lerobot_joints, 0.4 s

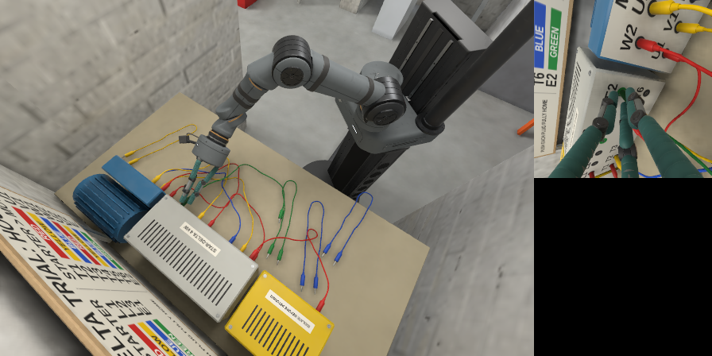R joints -57 72 59 87 -66 -55 -97, 742 193 128, 64 58 -50, 40 -81 -43, 16. Torso joints 816. Base. Camera 585 518 831, -13 -43 -90, -97 25 3
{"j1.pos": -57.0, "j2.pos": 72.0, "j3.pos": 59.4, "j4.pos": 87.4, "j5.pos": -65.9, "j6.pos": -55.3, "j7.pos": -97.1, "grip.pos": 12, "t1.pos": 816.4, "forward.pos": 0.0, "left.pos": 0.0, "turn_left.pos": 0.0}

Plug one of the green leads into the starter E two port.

{"j1.pos": -57.0, "j2.pos": 72.1, "j3.pos": 59.8, "j4.pos": 87.1, "j5.pos": -65.2, "j6.pos": -56.7, "j7.pos": -97.4, "grip.pos": 0, "t1.pos": 816.4, "forward.pos": 0.1, "left.pos": 0.1, "turn_left.pos": 0.0}
